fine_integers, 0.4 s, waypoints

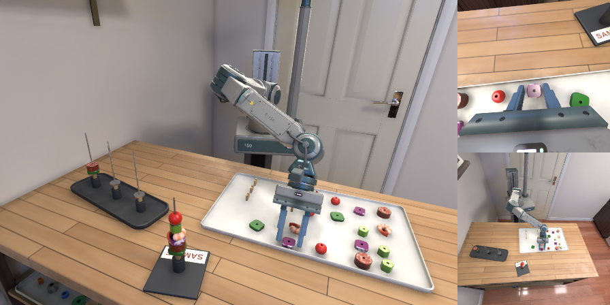R 767 35 22, 54 -18 -82, -32 -95 0, 38. Camera 1259 -88 471, -90 -5 -42, -7 100 3
76686,3505,2155,28666,-4636,9038,3810

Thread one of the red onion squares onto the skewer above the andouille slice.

76693,3464,2101,28671,-4631,9038,3510
